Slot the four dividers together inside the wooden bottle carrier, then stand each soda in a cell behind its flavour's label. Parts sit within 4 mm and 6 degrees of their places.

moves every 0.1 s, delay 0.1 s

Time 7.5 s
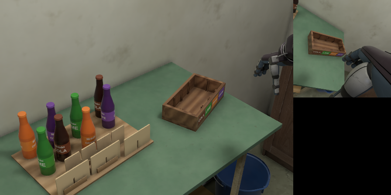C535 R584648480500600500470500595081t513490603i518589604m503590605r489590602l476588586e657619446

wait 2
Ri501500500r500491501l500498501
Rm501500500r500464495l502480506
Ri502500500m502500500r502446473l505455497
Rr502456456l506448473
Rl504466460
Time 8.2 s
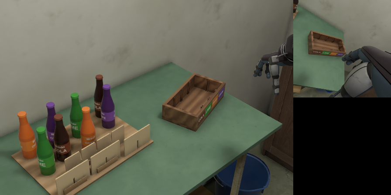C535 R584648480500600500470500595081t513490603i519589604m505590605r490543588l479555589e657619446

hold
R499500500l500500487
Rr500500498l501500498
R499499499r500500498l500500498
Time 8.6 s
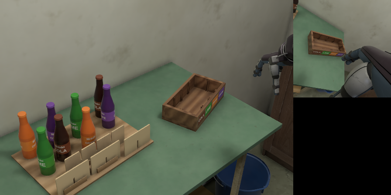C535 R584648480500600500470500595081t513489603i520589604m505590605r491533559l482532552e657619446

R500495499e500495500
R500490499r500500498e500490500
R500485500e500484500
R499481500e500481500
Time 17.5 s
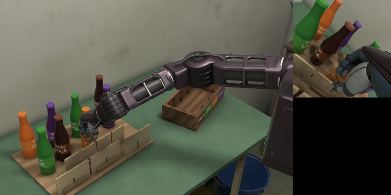C535 R457697476494600506429492570016t513525605i520554605m505554605r492534556l482533550e537641485

hold
hold
R500498499
hold
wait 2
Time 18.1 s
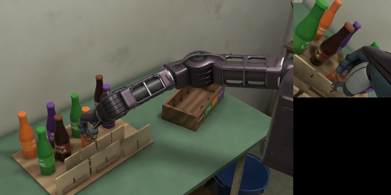C535 R457696476494600506429492570016t513525605i520554605m505554605r492534556l482533550e537641485

R500507501e501509499
R500516503e501516497
R500526503e502521494
R500530502e502523491
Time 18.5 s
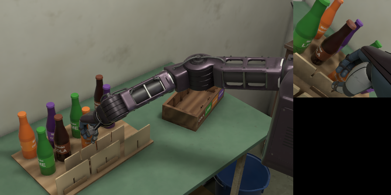C535 R456701477494600506429492570016t513525605i520554605m505554605r492534556l482533550e538646484

R500527500e502522490
R500520499e503516492
R500510499
hold
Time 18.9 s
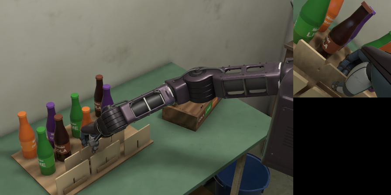C535 R456711477494600506429492570016t513525605i520554605m505554605r492534556l482533550e538653481

hold
hold
Rt500505500i500497501m500495500
R501499499
Rt500505500i500495500m500494500
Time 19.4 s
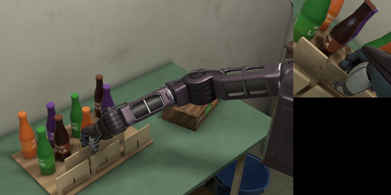C535 R456711478494600506429492570011t513528605i520552606m505550606r492534556l482533550e538653481

Rt500505500i500493500m500494500
Rt500505500i500494500m500494500
Rt500505500i500494500m500494500
Rt501507498i499495498m500496498
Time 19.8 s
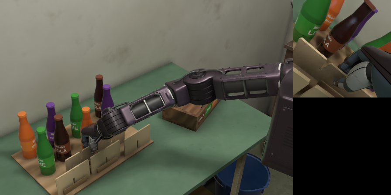C535 R456711478494600506429492570001t513532605i520546606m505545606r492534556l482533550e538653481

Rt503524488i497488494m499489492r500500498l500500499
Rt506537476i495482490m498482487l501500498
Rt507540471i495480488m497480486r500500497
Rt506539473i495479489l501500498
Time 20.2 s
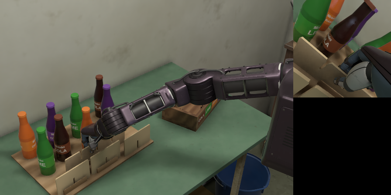C535 R456711478494600506429492570000t513535604i520544605m506544605r492534553l482533548e538653481

Rt506538473i494479488r500498496
hold
hold
hold
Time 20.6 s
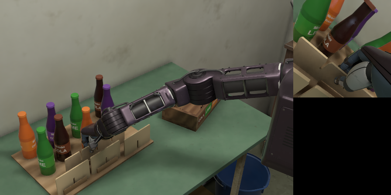C535 R456711478494600506429492570000t513535604i520544605m506544605r492532550l482533547e538653481

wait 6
R501487499
R501473500
R504457502500499500500
R509449505500498500500e505472528
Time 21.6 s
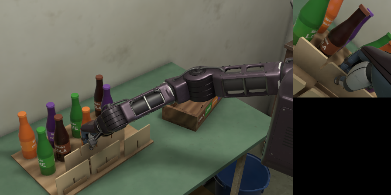C535 R456704478494600506429491570000t513535604i520544605m506544605r492532550l482533547e539648485

R520452515500497500500e512464541
R531461524500497500500e519458548
R540477532500497500500e527458551
R546491536500497499500
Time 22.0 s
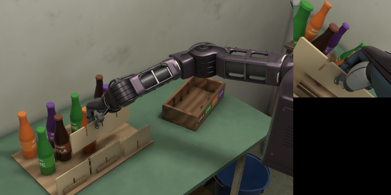C535 R467686487492600506426490567000t513535604i520544605m506544605r492532550l482533547e546633503

R548499538500497499500e541482547
R548500539500497499500e544487543
R548500538499497499500e547490539
R548501538499497499500
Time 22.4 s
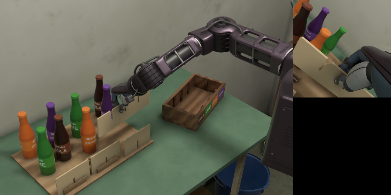C535 R484685501493600506424490564000t513535604i520544605m506544605r492532550l482533547e563627521

R547500537500496499500
R546500537500496499500
R546500536500497500500e557496522
R547500537500497500500
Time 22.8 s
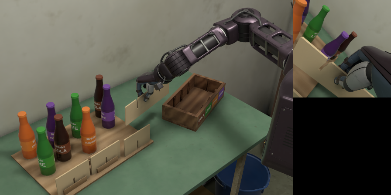C535 R503686516493600505421491560000t513535604i520544605m506544605r492532550l482533547e586627533

R546499536500497499500
R546500537500497499500
R546500537500497500500
R546500537500497500500
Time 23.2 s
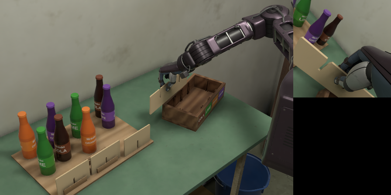C535 R522686532493600505418491557000t513535604i520544605m506544605r492532550l482533547e610627537

R546502536501497499500e554502494
R543505534501497499500e547502492
R534509527500498500500
R524510519500499500500
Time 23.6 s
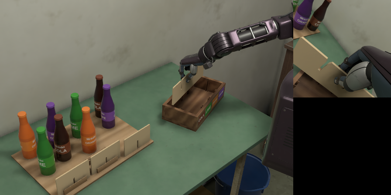C535 R540687547493600505416491553000t513535604i520544605m506544605r492532550l482533547e630629534

R512508510
hold
R500500499
hold
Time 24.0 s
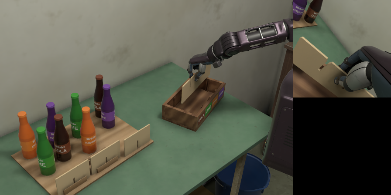C535 R544690551492600505415491552000t513535604i520544605m506544605r492532550l482533547e633630533

hold
R500505500
R500511500501500501500
R500515499
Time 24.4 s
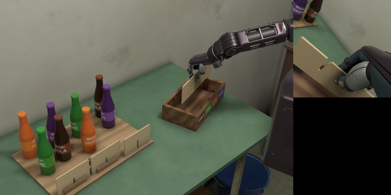C535 R545691551492600505415491552000t513535604i520544605m506544605r492532550l482533547e632631533

R499514499500499501500
R500514499
R500514499
R500516499
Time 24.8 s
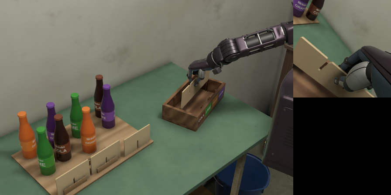C535 R545697551491600505415490552000t513535604i520544605m506544605r492532550l482533547e631632534

R499518499
R499521499
R500522499
R500520499
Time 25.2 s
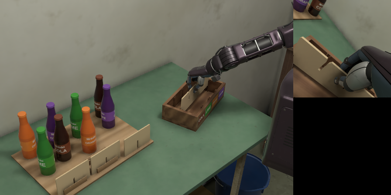C535 R544705551491600505415490552000t513535604i520544605m506544605r492532550l482533547e628635534

R500516499
R500509498
hold
hold
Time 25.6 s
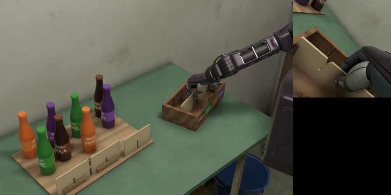C535 R544711551491599505415490552000t513535604i520544605m506544605r492532550l482533547e627636534

hold
Rt503521490i497489495m499489494
Rt500501500i500499500m500499500
Rt500498500i500502500m500502500
Rt500496500i501504500m499504500
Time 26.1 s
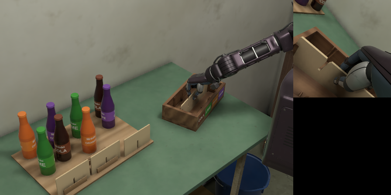C535 R544711551491599505415490552001t513533604i520546606m507546606r492532550l482533547e627636534

Rt500492500i501509500m499508500r500500501l500500501
Rt500492500i500509499m499508499r500501503
Ri500505500m499505500r500500503
Rt500498500l500500501
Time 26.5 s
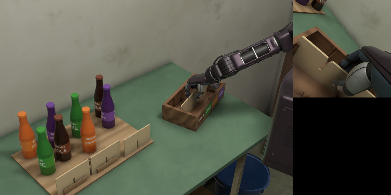C535 R544711551491600505415490552017t513525604i520555605m506554605r492532552l482533548e627636534

R500493500i500499500r500500501l500500501
R500483499r500501501l500500501
R497472495500501500500l500500501
R491464488500502500500r500501501l500500502e502486501
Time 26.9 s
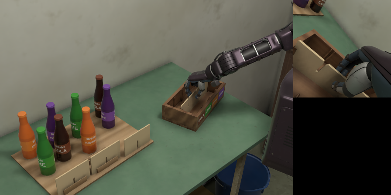C535 R544705550491599505415490552016t513525604i520554605m506554605r492533554l482533549e629634534

R481468478500503500500e490489502
R471481468500503499500r500501501e473493506
R465493461500504499500
R463498458500505500500
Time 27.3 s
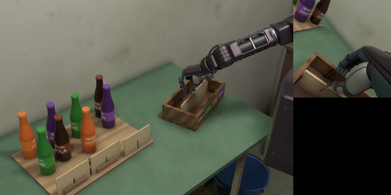C535 R534696539492600505418491556016t513525604i520554605m506554605r492534555l482533550e619631536

R463500457500505500500r500500501
R464500457500505500500
R464500457500504500500e446504495
R464500457500504500500e445503491
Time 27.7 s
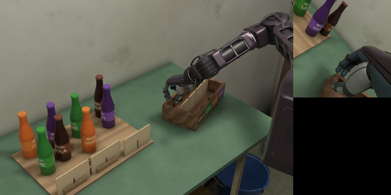C535 R519696522493600506422491562016t513525604i520554605m506554605r492534556l482533550e598633536

R464499457500505500500e443502486
R464499457500505500500e441492481
R464499458500504500500
R465499459500504500500
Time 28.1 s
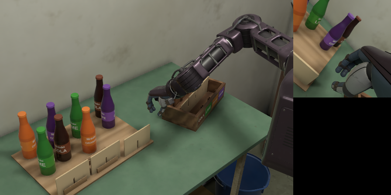C535 R503696503493600506426491567016t513525604i520554605m506554605r492534556l482533550e574632528

R470500464500504500500
R477499472
R486500482500501500500
hold
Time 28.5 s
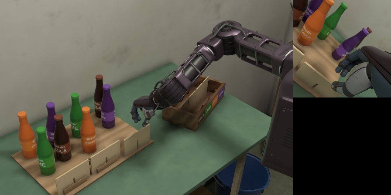C535 R495696494494600506429491569016t513525604i520554605m506554605r492534556l482533550e561634520

R499499497
hold
hold
R499506500e498499498
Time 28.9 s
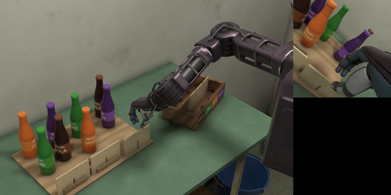C535 R494696493494600506429491570016t513525604i520554605m506554605r492534556l482533550e561634519

R498513501500501500500e495498496
R497521501e491497493
R498524501e493501494
R499520500e495505495
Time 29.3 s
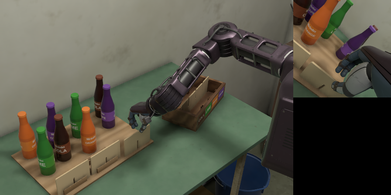C535 R493705494494600506429492570016t513525604i520554605m506554605r492534556l482533550e558634517

R500515500e497506497
R500509499
hold
hold
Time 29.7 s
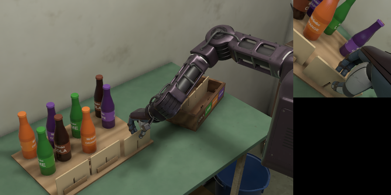C535 R493708494494600506429491570016t513525604i520554605m506554605r492534556l482533550e557636516

R501499498t500504500i500496500m500495500
hold
Rt500504500i500495500m500495500
Rt500504500i500495500m500495500
Ri500495500m500495500
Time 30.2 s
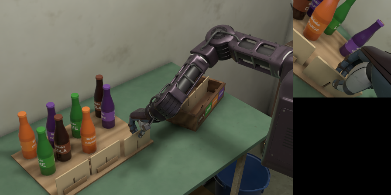C535 R493708494494600506429491570007t513529604i520548605m506548605r492534556l482533550e557636516

Rt500504500i500495500m500494500
Rt500504500i500495500m500495500
Rt500506498i499497499m499496498
Rt502523489i497490494m498490493r500500498l501500498
